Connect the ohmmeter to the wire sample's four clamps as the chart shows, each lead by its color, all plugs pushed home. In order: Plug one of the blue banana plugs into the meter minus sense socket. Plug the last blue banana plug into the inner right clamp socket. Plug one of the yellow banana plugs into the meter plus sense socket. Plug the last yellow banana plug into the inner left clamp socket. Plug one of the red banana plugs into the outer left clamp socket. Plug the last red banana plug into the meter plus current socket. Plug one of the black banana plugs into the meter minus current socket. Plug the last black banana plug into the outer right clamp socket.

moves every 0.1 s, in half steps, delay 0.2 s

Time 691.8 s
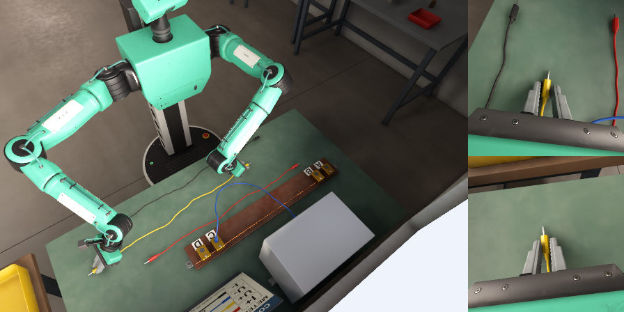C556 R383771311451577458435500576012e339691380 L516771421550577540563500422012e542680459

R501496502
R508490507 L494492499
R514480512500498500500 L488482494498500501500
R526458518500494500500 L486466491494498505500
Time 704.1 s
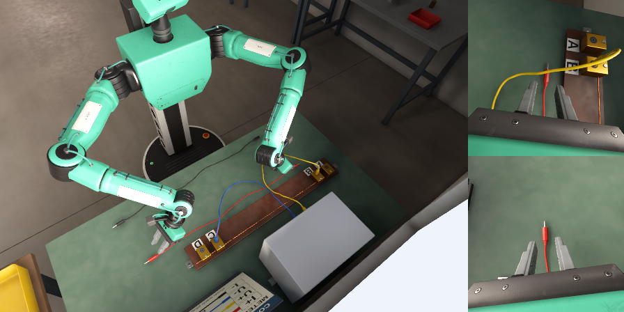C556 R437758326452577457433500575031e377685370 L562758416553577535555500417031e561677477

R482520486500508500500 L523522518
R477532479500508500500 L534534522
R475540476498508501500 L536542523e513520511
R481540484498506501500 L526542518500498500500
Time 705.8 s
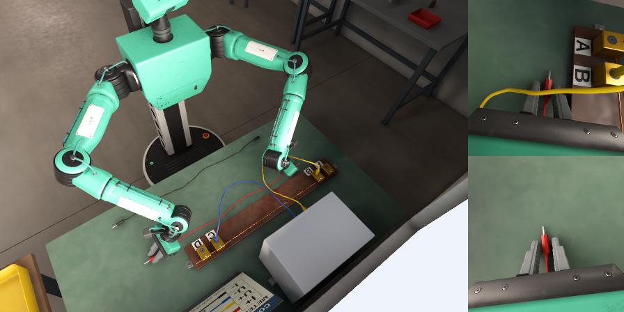C556 R431771321449577461440500580012e377692370 L570771421553577536556500417012e565683480

hold
L498500501
R501498504 L492498496
R504494505 L483496490
R508490507e514492499 L470490482
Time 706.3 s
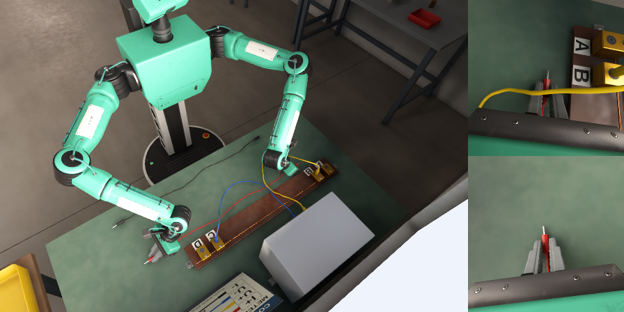C556 R431771321449577462440500580012e377692370 L570771421553577536556500417012e564683480

R510484510 L461486477
R507482517 L456482480
R500484524 L454480491e479492478
R483484542 L450474519e492480496
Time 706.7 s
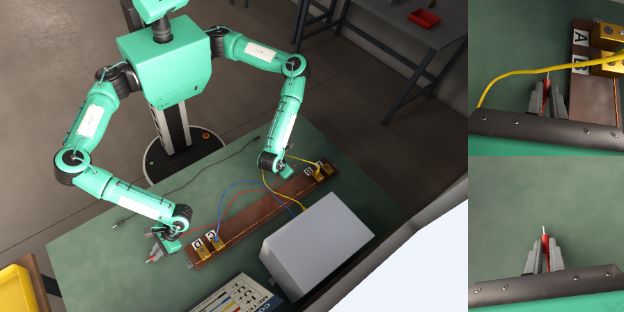C556 R433769322449577462440499580012e378690370 L563769416553577536556500417012e561683475

R465484560 L447468549e506470515
R453482574 L446464569
R451478578500498500500 L448460575500500503500
R462468570500492500500 L456456569495496506500
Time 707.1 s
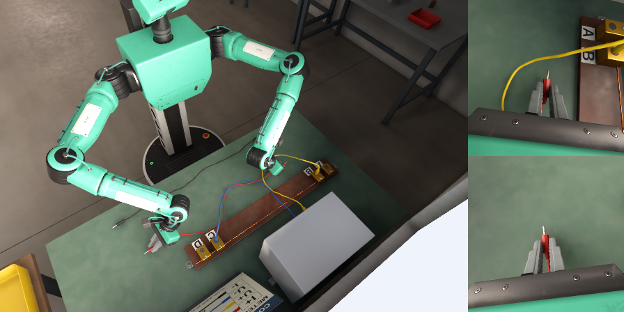C556 R428766332449577461439500579012e368688371 L552763422554577535556499417012e561677478

R481452559501486502500 L467452554488492511500
R507436547501478502500e481466509 L484450536480490517500
R533430538498470501500 L501448522475488520500
R556436533498468501500 L515450511473488520500
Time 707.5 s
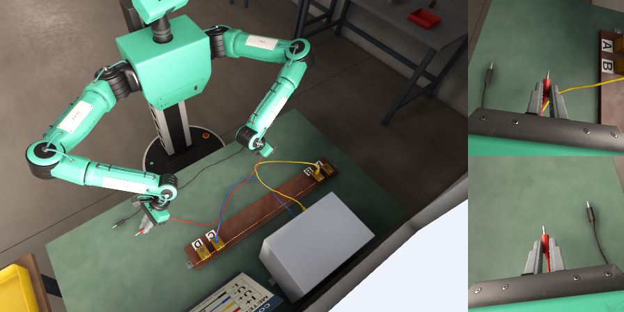C556 R421758346453577457433500574012e359683373 L543754434548582531558497419012e568670489

R574446530501468502500 L528454504473488520500e535488578
R588456525501466502500 L538458497473488520500e533494580
R596464524500466500500 L544462493471488521500e530508575
R603472522499466498500 L549470489471488521500e529516573
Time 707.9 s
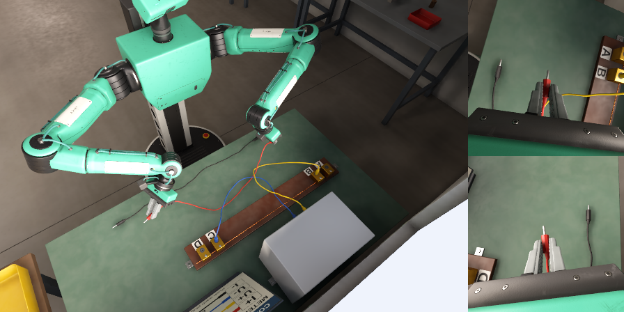C556 R434745353464577447417499555012e366676373 L547743436533593517567490426012e576667507

R603478519499466498500 L554474486473488520500
R606484517499468498500 L556478482473488520500
R608490515502468499500e578488502 L556482482471488518500
R607492514500468500500 L557486480471488518500
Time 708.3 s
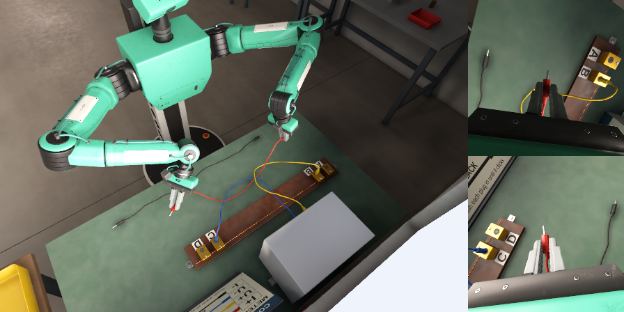C556 R457739357479576439405500532012e382673372 L558737433517599498575486435012e581671523

R607492511499466498500 L556488479473488520500
R607498508500466497500 L557490476473488520500
R606502507500468497500 L557494476471490518500e508524534
R606504507499468498500 L557496476471490518500
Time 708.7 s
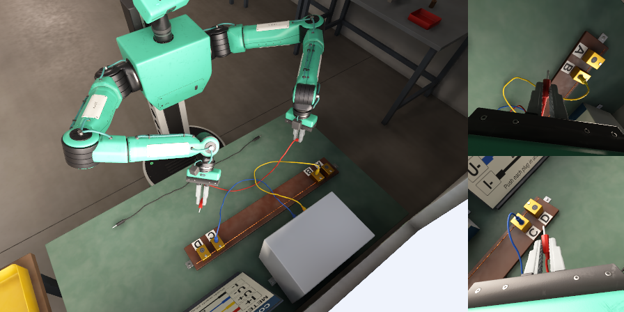C556 R481738360494577436400499508012e398672374 L571735428503598479583486446012e584678533

R607504504499466498500 L557498476471488518500
R607508501500466500500e565514514 L557502476471488518500
R606512499500466500500e563518516 L556504474471488518500
R602516497499466498500e561526515 L554508476473488520500
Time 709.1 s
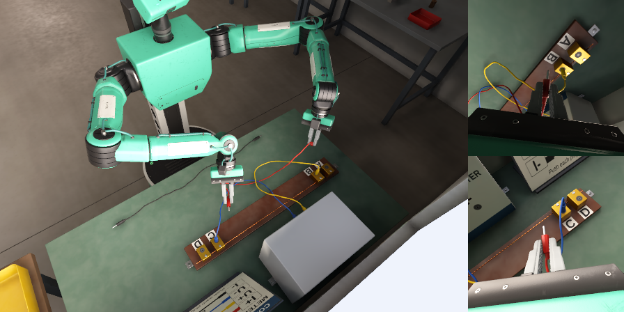C556 R505739362510577437401499483012e413674377 L585734422492590458589488456012e585684540

R597518491500466497500e552530514 L548514477473488520500
R591522483500466497500e548530515 L541522478470488520500
R583524479499468498500 L533528481471488518500
R569522472499474498500 L523534488477490516500
